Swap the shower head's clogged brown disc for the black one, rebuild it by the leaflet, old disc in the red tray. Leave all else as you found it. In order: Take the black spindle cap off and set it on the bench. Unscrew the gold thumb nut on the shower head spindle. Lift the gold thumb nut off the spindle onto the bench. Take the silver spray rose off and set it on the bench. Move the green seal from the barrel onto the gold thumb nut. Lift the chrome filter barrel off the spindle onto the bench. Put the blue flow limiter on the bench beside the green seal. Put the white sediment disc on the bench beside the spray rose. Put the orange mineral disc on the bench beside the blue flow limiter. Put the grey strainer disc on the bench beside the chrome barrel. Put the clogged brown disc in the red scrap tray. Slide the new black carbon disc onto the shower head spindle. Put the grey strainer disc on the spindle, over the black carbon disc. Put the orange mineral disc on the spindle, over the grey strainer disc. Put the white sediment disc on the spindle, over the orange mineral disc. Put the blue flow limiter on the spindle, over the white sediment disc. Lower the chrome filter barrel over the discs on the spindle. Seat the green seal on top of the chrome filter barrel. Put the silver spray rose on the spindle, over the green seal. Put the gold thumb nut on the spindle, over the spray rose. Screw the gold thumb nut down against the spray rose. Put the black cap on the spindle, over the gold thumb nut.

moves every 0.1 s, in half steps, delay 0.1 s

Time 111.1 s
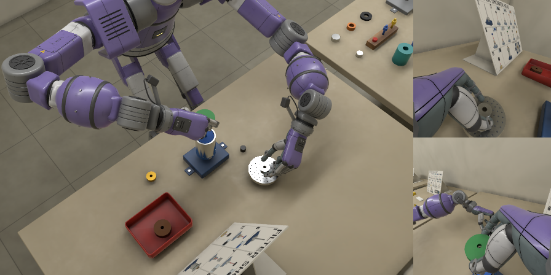C558 R497737413528576558590500457033t515513625i515578625m507545567r490542559e391701420 L541780400436577496493500600021t515479625i516429626m506457574r490460566e563752499

hold
hold
hold
R500516500 Lt500494500i500506500
R500534500
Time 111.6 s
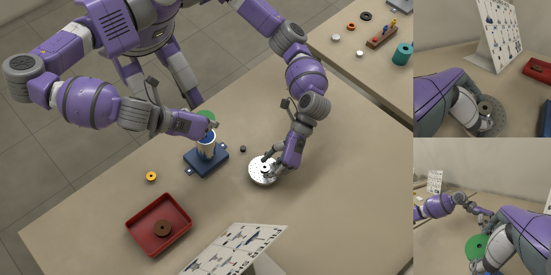C558 R497737412528576558590500457033t515513625i515578625m507545567r490542559e391702420 L541780400436577496493500600020t515478625i516429626m506457574r490460566e563753499

R500550500 Lt500494500i500507500
R500558500 Lt500499499
R500558500 Lt500495498i500506498m500500499r500500499
R500550500 Lt500493498i501507498m500500497r500500497
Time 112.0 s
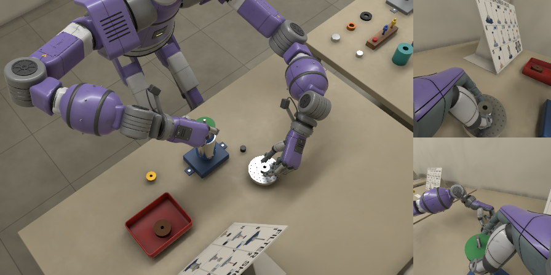C558 R497748412528576558590500457034t515513625i515578625m507545567r490542559e391706419 L541780400436577496493500600014t516475625i515434626m506457574r490460566e563753499

R500536500 Lt500491499
R500524500 Lt500493499i500505499m500500497r500500497
R500512500 Lm500500497r500500497
Lm500500497
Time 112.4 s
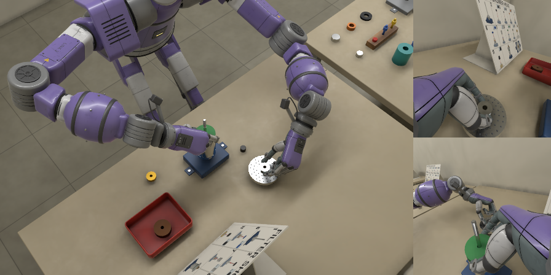C558 R497756413528576558590500457034t515513625i515578625m507545567r490542559e392708418 L541780400436577496493500600013t515474625i515434626m507457571r490460563e563753499

Lr500499498
hold
Rt500505500i501496500 L500496500
Rt500502500i500498500 L498478500e508484501
Rt500499500i500501500 L496454501t501495499m500499499
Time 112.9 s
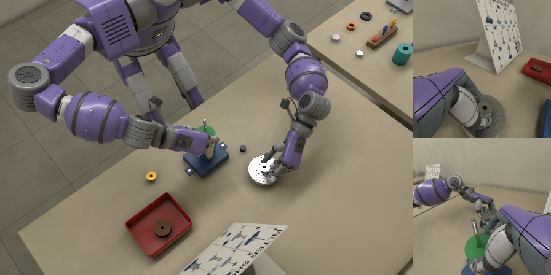C558 R497756412528576558590500457034t515513625i515578625m507545567r490542559e392708418 L540780400436577496493499600013t515474624i515434626m507457568r490459560e564752499

Ri500501500 L486430504
Rt500498500i500502500 L473412508
Rt500497500i500502500 L465406511
R497498496t500495500i500506500m500500501r500500501 L460408514
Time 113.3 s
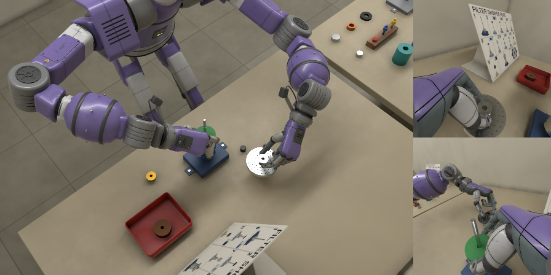C558 R497756412528576558590500457037t515511625i515580625m507545567r490542559e392708418 L537764401437577496493500600014t515474624i515434626m507456567r490459560e567745499

R491482483t500497500m500499504r500499504 L456408515
R483466466t500504500i500496500m500499508r500498507 L456410515t501494499i501507498e507458493
R468466448498500500500t500511500i500488500 L455410513t501493499e505454491
R457478440496500501500t500511500i500488500 L457412512r500500499e502452490
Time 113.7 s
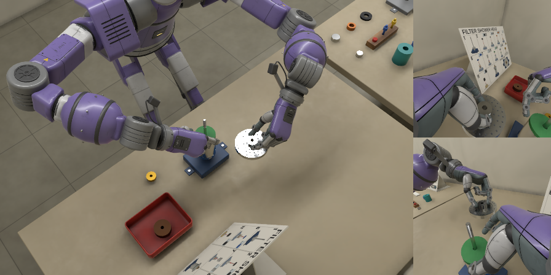C558 R494751407528576558590500457038t515510625i515582625m507543572r490541564e390707419 L527744404437577496493500600014t515474625i515434626m507456567r490459560e568736498

R451500455484494504500t500509500i500495500 L455412513m500500499e498454486
R448518477473490510500t500502500i500497500 L450414516
R447530496467488511500t500503500 L438434521
R444538504465486511500t501502499i501495499m500500499 L423452526
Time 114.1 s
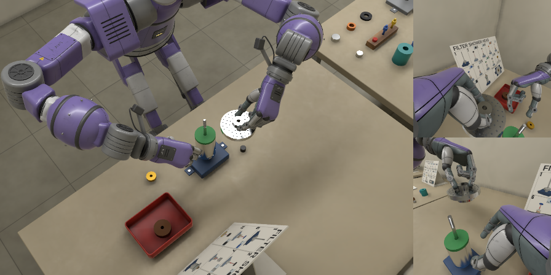C558 R483752399522585548592498461024t514519625i515573625m507543574r490540566e385708422 L517726407437577496493500600014t515474625i515434625m507456567r490459559e567727494

R444540504466486513500t501505499i501494499m500500497r500500498 L415480529
R442542505466488513500t500501500i500501500m499500500r500500501 L421502526
R442542505465488511500m500500501r500500501 L446522518
R442544507465486511500m500500502 L473532510
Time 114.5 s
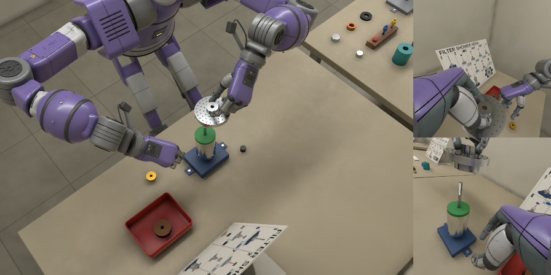C558 R470762399511596526596497471019t515522624i516570625m506543573r490540565e375712428 L500723413437577496493500600014t515474625i515434625m507456566r490459559e566726492

R446544506466486513500 L492522503
R452546505470488513500 L500508500
R464548503479492509500
R478546501
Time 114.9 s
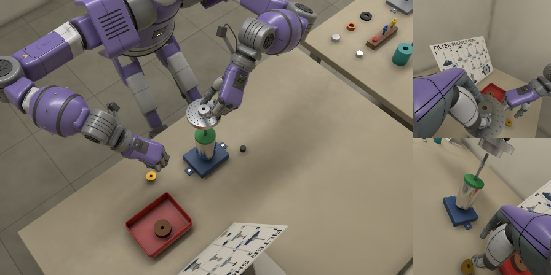C558 R459772399501600503598499480022t515521625i515572625m506543574r490540566e368719434 L498727413436577496493500600014t515474625i515434625m507456566r490459559e566728493

R492528501496498501500
R498508500498500500500
hold
R500500500 L500498500
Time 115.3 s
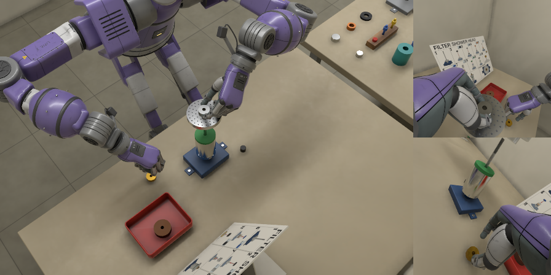C558 R457777399500600500598500481022t515521625i515572625m506543574r490540566e367720435 L498727413436577496493500600014t515474625i515434625m507456566r490459559e566728493

hold
Rt500496501i500505501m500500504r500500501
Rt500486502i500514502m499504521r500498513
Rt501479501i501521501m497525542r498510539
Rt501473498i504524498m498549545r497546553
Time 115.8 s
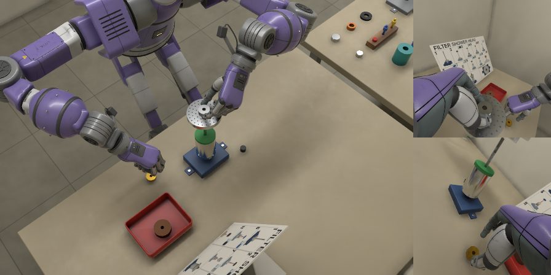C558 R457777399500600500598500481035t515513626i515582627m506544588r490538574e367720435 L498727413436577496493500600014t515474625i515434625m507456566r490459559e566728492

Rt501480497i505517498m499557529r496564541
Rt500487497r499554517
Ri502503499m500518500r501523501
Ri501503499m500507499r501510498
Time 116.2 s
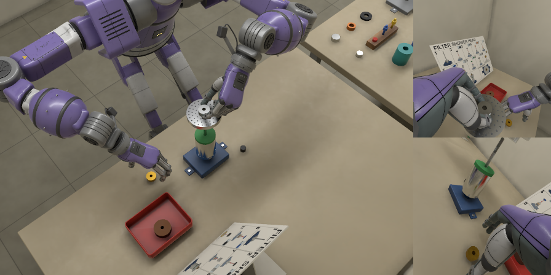C558 R457777399500600500598500481096t515490624i520603625m504602626r487600623e367720435 L498727413436577496493500600014t515474625i515434625m507456566r490459559e566728492

hold
Rr500505499
hold
hold
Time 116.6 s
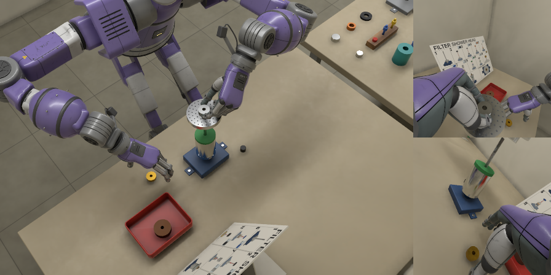C558 R457777399500600500598500481096t515488623i521604625m504607625r487607622e367720435 L498727413436577496493500600014t515474625i515434625m507456566r490459559e566728492

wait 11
R500504500t500506502i500498501m500498500r500499500 L500502500502500502500
R500508498t500512502i500493501m500493500r500493500 L500504500
R500512498t500516501i500488501m500488500r500488500 L500506500502500502500
R500516498t500511500i500489500m500488500r500489500 L500508500
R499518496t500508499i500490499m500488500r500489500 L502510500
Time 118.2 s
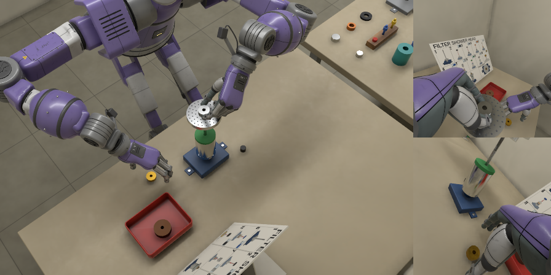C558 R457779399500600500598500481079t515502625i521594626m504598625r488597622e368720434 L498728413436576497493498600014t515474625i515434625m507456566r490459559e566729492

R499518496t500509500i500490500m500488500r500489500 L500510500
R500516498t500513500i500489500m500488500r500489500 L500506500
R500514498t500512500i501488500m500488500r500489500
R500512498t500510500i501489500m500488500r500488500
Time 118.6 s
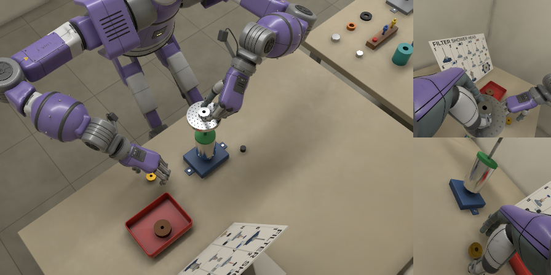C558 R457782398500600500598500481053t515514625i521581626m504583625r488584622e368720434 L498730413436576497493498600014t515474625i515434625m507456566r490459559e566730493

R500510500t500501500i500499500m500499500r500492500
R500508500i500498500m500499500r500499500
R500508500t500498500i500499500m500499500r500497500
R500510498t500504499i500495499m500496499
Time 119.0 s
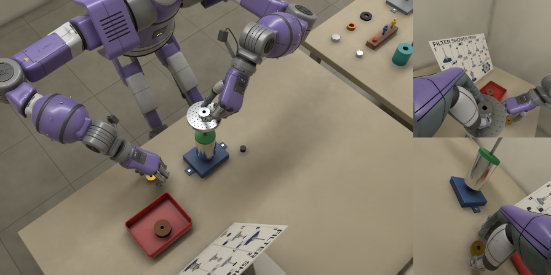C558 R457784398500600500598500481044t515517625i521575626m504577626r488576622e369720433 L498729413436576497493498600014t515474625i515434625m507456566r490459559e566730493

R500510500t500502500i500498500m500498500r500497500
R500508500t500502500i500498500
R500506500t500505500i500497500m500499500
R498504500t500502500i500499500m500499500
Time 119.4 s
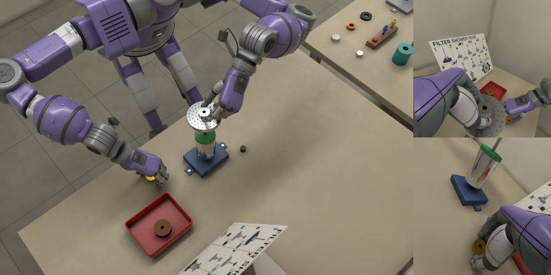C558 R457786398500600500598500481039t515520624i521572625m504575625r488573622e369720433 L498729413436576497493498600014t515474625i515434625m507456566r490459559e566730493

Rt500506499i500497499m500497499
R500500500t500499500i500502500m500499500
Rm500499500
Rt499501500i500499500m500498500r500496500 L500504500
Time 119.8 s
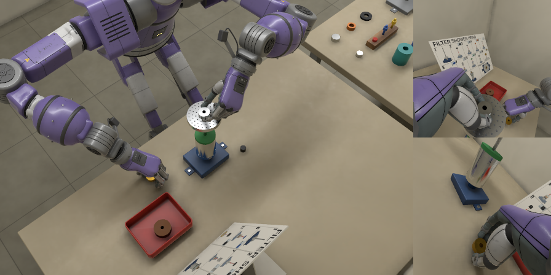C558 R457787398500600500598500481033t515524624i521571625m504572625r488573622e369720433 L498729413436576497493498600014t515474625i515434625m507456566r490459559e566730493

Rt500504500i500496500m500495500r500494500 L500522500
L500544500e506522513
Rt500504500i500496500m500496500r500494500 L500560500
Rt500504500i500496500m500496500r500494500 L500566502
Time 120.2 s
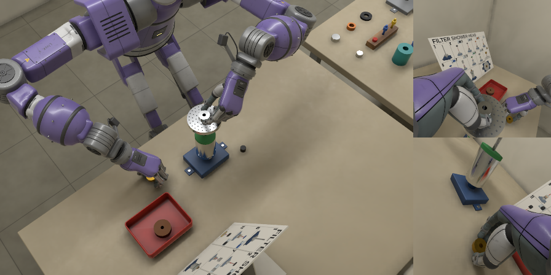C558 R457787398500600500598500481027t515526624i521568625m504568625r488567622e369719433 L498736413436576497493498600014t515474625i515434625m507456566r490459559e566735495

Rt500499500i500501500m500496500r500494500 L502552500
Ri500501500m500496500r500494500 L500532500
Rm500498500r500494500 L500516500
Rt500506499i500497500m500500499r500500499
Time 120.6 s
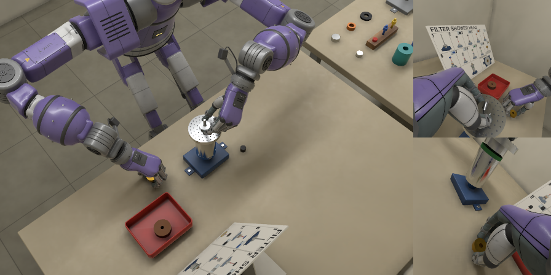C558 R457787398500600500598500481026t515525624i521568625m504564625r488560622e369719433 L498746413436576497493498600014t515474625i515434625m507456566r490459559e567740497

hold
Rr500503500
Rt500504499i500497499m500498500
hold
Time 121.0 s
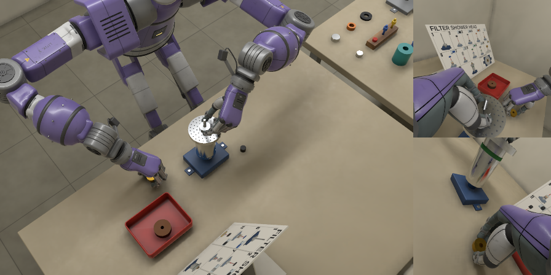C558 R457787398500600500598500481024t515527624i521567626m504566625r488561621e369719433 L498746413436576497493498600014t515474625i515434625m507456566r490459559e567740497

R500496500 Lt501494499i500505499
R502476502 Lt500498500i500502500
R506448501 Lt500501500i500499500
R519426507500510500500 Lt500501500i500498500
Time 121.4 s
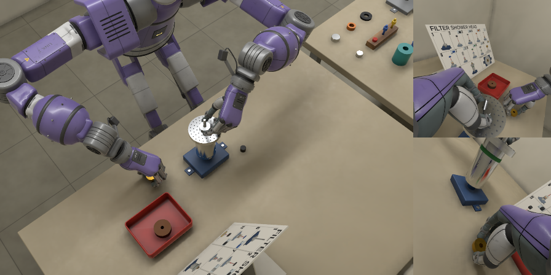C558 R457783398500600500598500481024t515527624i521567625m504565625r488561622e368719434 L498746413436576497493498600014t515474625i515434626m507456566r490459559e567740497

R537410515502520500500e509484491 Lt500502500i500498500
R547408517500526502500t501505499e519474481 Lt500503500i500497500
R553406518500530502500e529460475 L502498502t500505500i500494500m500500501r500500501
R556406520500530500500t501506499i499497499e540450472 L516482502m500500502r500501504
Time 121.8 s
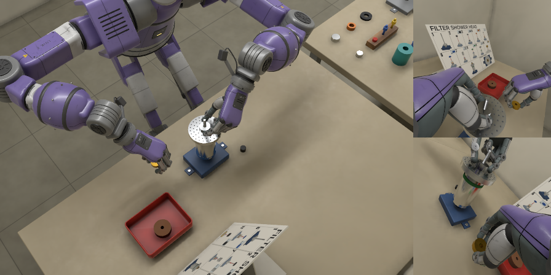C558 R465764401500600500594500466024t515527624i521567625m504565625r488561622e372713430 L498746413436576497493498600018t515477625i515432625m507456566r490459559e567740497

R556408522500530500500 L535466503t500501500i500495500m500500505r500501505
R556410522500530500500 L559468505i500499500m499500505r500501505
R556410522500530498500 L572482507500500498500t500494500i500503500m499501506
R558412522502530498500 L560504507500500486500i500505500r500500502
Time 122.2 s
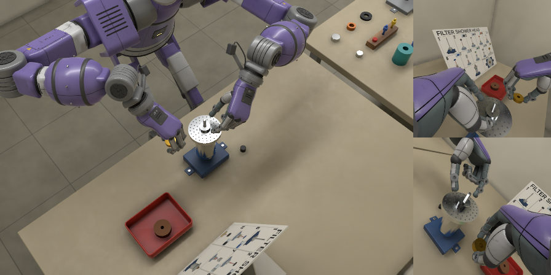C558 R477744405500600499584500446024t515527624i521567625m504565625r488561622e383699425 L508740414436577497493498600022t515479625i515427625m506456572r490460565e570737501

R562416523502530500500 L540526508502500471500i500505500
R571440526500520500500e581432490 L524544509503500465500t500495499i500504499m500499500e507482507
R577470531498510500500e583448489 L518554509501500464500t500500499i500502500
R558508522500504500500 L516560512500500462500
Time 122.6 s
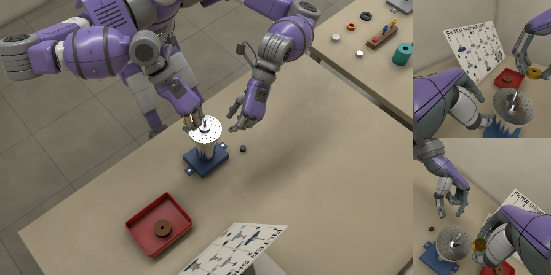C558 R491729411500600500573500432024t515527624i521567625m504565625r488561622e400684423 L516747416452588498493498600013t515472625i515432625m506457574r490460566e572734503

R530528512 L514562512502500461500t500502500m500500501
R507524503 L512558510503500463500
R500510500 L512560510501500464500
L514560510501500464500
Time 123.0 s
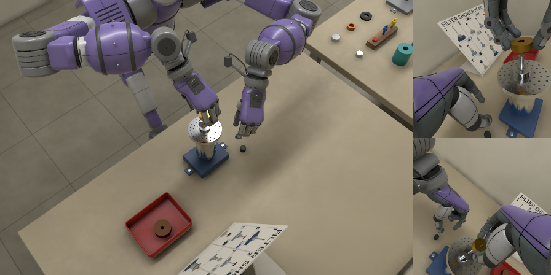C558 R497733413500600500572500431024t515527624i521567625m504565625r488561622e404684422 L520761419479598499492499600015t515474624i515432626m506456574r490460566e572735503

L512562510501500465500
L509558507502500475500e495508497
L505548503
L502528502
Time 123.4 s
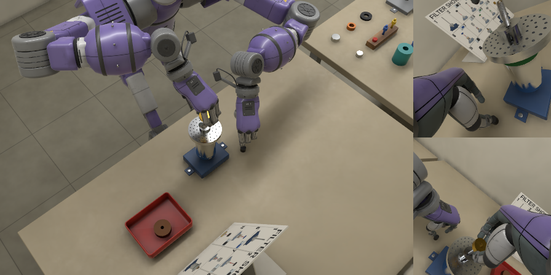C558 R497733413500600500572500431024t515527624i521567625m504565625r488561622e404683422 L524774420500600500492500600015t515474624i515432626m506456574r490460566e571737502

L502510502500500500500
L500502500
hold
hold
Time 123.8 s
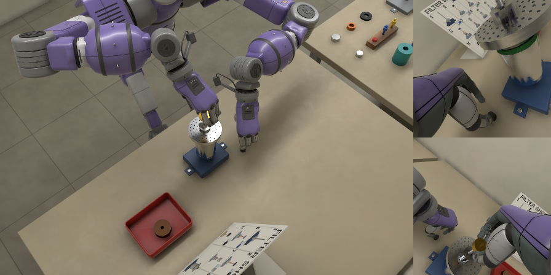C558 R497733413500600500572500431024t515527624i521567625m504565625r488561622e404684422 L524776421500600500492500600015t515474624i515432626m506456574r490460566e571738502

Rt500505499m500498499 Lt500504501i500495501m500500503
Lt500512502i500482502m499495522
Lt500526502i505471501m498472544
Lt501529499i507472498m499448545
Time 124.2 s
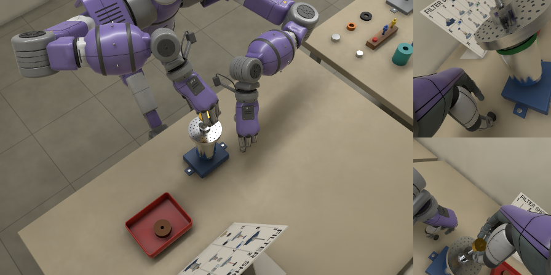C558 R497733413500600500572500431024t515527624i521567625m504565625r488561622e404684422 L524776421500600500492500600038t515486627i516415628m505452598r490460566e571738502

Lt501523498i507481497m500449528
Lt500515496i504490497m502467508
Lm502484500
Lm501490499
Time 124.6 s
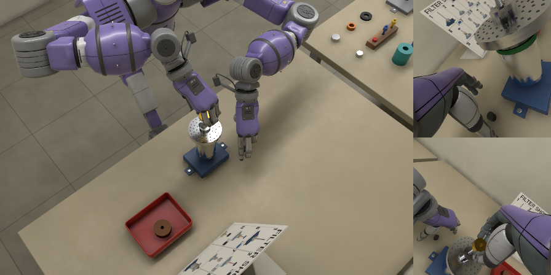C558 R497733413500600500572500431024t515527624i521567625m504565625r488561622e404684422 L524776421500600500492500600096t515511623i523397625m506400626r490460566e571738502

hold
Lm500497500
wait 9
Rt499505499
hold
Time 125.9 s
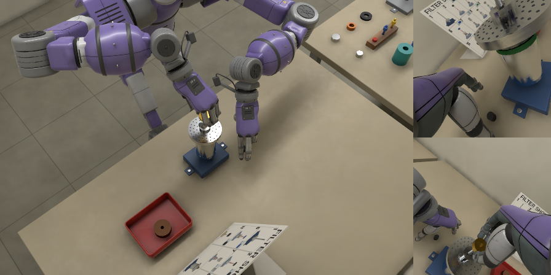C558 R497733413500600500572500431024t515527624i521567625m504565625r488561622e404684422 L524776421500600500492500600096t515513623i523399626m506394625r490460566e571738502

hold
hold
R500502500 L502504500t500493502i501499500m500502500
R500504502 L502508500t500487502i501504500m500507500
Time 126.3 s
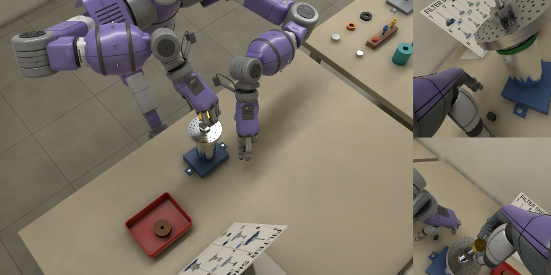C558 R497733413500600500572500431024t514527624i521567625m504565625r488561622e404684422 L524776421500600500492500600096t515512623i523399626m506394625r490460566e571738503

R500508502 L504512501t500483502i501509500m500512500
R500510500 L504514501t500487500i500509499m500512500
R500510500 L502516500500502500500t500490499i500509499m500512500
R498510500 L502518500t500490500i500510500m500512500
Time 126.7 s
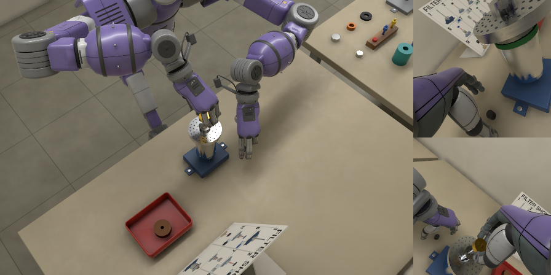C558 R497735414500600500572500431024t514527624i521567625m504565625r488561622e404684422 L525779421500600500492500600072t515495625i524408626m506406625r490460566e571740503

L502516502t500487500i500512500m500512500
R500502500 L502514502t500487500i500512500m500512500
L502512500t500490500i500511500m500512500
L502510500t500491500i500512500m500512500
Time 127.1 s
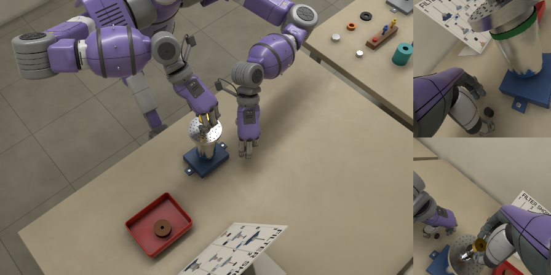C558 R497736414500600500572500431024t514527624i521567625m504565625r488561622e404684422 L525783421500600500493500600044t515481624i524422625m506421625r490460566e571741504

L500508500t500500499i500501500m500501500
Rt501505499 L500508500t500495499i500503499m500502499r500500498
L500510500t500498500i500503500m500504500r499500500
L500510500t500499500i500503500m500503500r499500500
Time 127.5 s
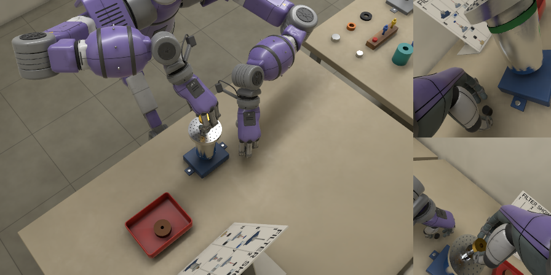C558 R497736414500600500572500431024t514527624i521567625m504565625r488561622e404684422 L525784421500600500493500600032t515476624i524429625m506427625r490460565e571742505

L500508500t500498500i500503500m500503500r500500498
L500506500t500501500i500501500r501500501
L500504500t500497500i500502500m500502500r501500500
L500502500t500500501i500501500r500500502
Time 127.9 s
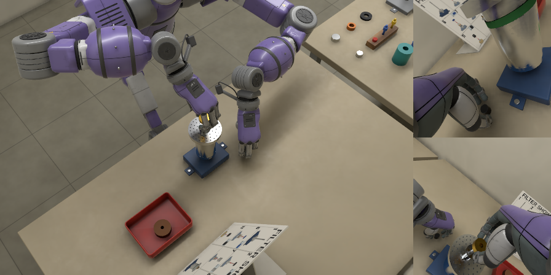C558 R497736414500600500572500431024t514527624i521567625m504565625r488561622e404684422 L525786421500600500493500600027t515474624i524432625m506431625r490460565e571743505

Lt500498500i500501500m500501500r499500500
Lt500501500r500500501
R500502500 Lt500497500i500502500m500503500
R500510500 Lt500496500i500505500m500505500
R500520500
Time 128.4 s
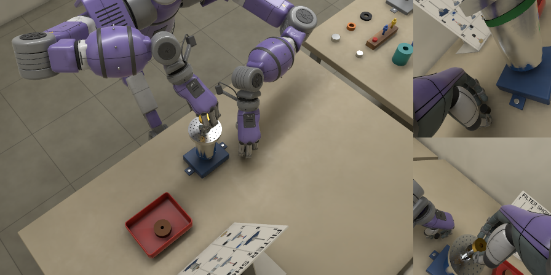C558 R497736414500600500572500431024t514527624i521567625m504565625r488561622e404685422 L525786421500600500493500600023t515472624i524434625m506434625r490460566e571743505

R500522500 Lt500495500i500505500m500505500
R500520500 Li500505500m500505500
Lt499496500i500505500m500505500
Lt499500500i500505500m500501500
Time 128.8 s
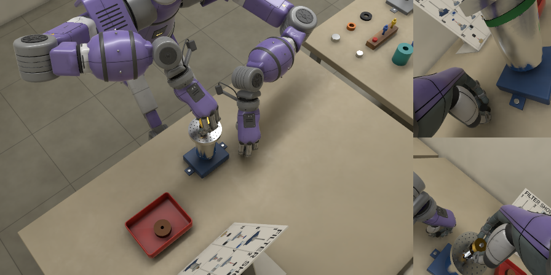C558 R497741414500600500572500431024t514527624i521567625m504565625r488561622e404686421 L525786421500600500493500600013t515468625i524440626m506440626r490460566e571743505

R500500500 Lt500497499i500501499m500501499r500500499
Lt501493498i499501499m500502499r500500497
Lt501492498m500503499
Lt501494498i499502499r500500497
